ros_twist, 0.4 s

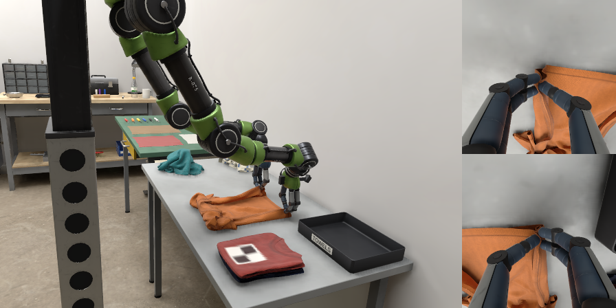R 601 -101 836, 0 0 -100, 0 -100 0, 0, tips 0 -7 142, 12 8 144, -12 8 145. L 601 108 849, 0 0 -100, -1 -100 0, 0, tips 0 8 143, 12 -7 145, -12 -7 145. Base. Camera -108 -1109 1372, 40 87 -27, 91 -41 5

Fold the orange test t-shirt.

right_twist: {linear: {x: -0.002, y: -0.019, z: -0.016}, angular: {x: 0.00, y: 0.00, z: 0.00}}
right_gripper: {position: 0.000}
right_thumb: {thumb_x: 0.000, thumb_y: -0.008, thumb_z: 0.005}
right_index: {index_x: 0.000, index_y: 0.009, index_z: 0.002}
right_middle: {middle_x: 0.000, middle_y: 0.008, middle_z: 0.000}
left_twist: {linear: {x: 0.001, y: 0.049, z: -0.002}, angular: {x: 0.00, y: 0.00, z: 0.00}}
left_gripper: {position: 0.000}
left_thumb: {thumb_x: 0.000, thumb_y: 0.000, thumb_z: 0.000}
left_index: {index_x: 0.000, index_y: 0.000, index_z: 0.000}
left_middle: {middle_x: 0.000, middle_y: 0.000, middle_z: 0.000}
cmd_vel: {linear: {x: 0.000, y: 0.000}, angular: {z: 0.000}}
